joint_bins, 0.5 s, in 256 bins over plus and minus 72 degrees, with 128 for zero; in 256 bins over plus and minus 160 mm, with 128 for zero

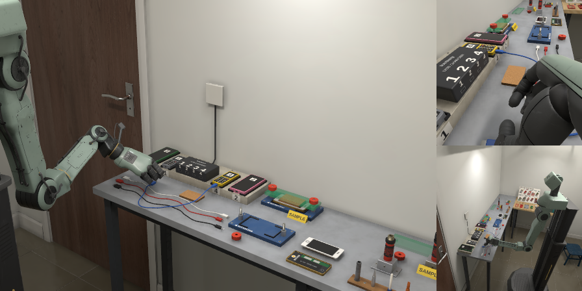R joints -3 4 102 -48 -85 115, 600 -139 850, 57 -17 -81, -25 -97 3, 12, tips 22 34 129, 24 78 130, 8 53 89, -13 49 79. Torso joints 653. Base. Camera -976 -1083 1728, 85 37 -38, 40 -92 0

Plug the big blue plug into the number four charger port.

124 131 127 133 119 124 27 128 128 128 128 128 128 128 128 128 128 128 128 128 128 128 128
